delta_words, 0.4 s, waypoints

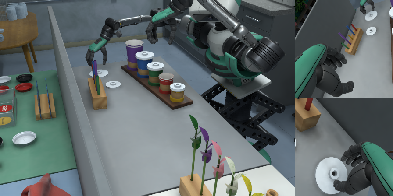R -261 650 1576, 1 100 1, -84 1 -55, 48, tips 15 16 125, 21 78 125, 4 79 125, -12 79 122, -28 81 109. L 57 383 1159, -1 100 0, 90 0 -44, 44, tips 15 -17 124, 21 -76 126, 4 -76 125, -12 -77 122, -28 -79 110. Base. Camera 1495, 0 48 88, 100 0 0

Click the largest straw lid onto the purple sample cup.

R left 2 down 31 away 1 close 10t500506500i500495501m500495500r500494500l500494500 L away 1 close 1t500501500i500500500m500500500r500500500l500500500 B500500500
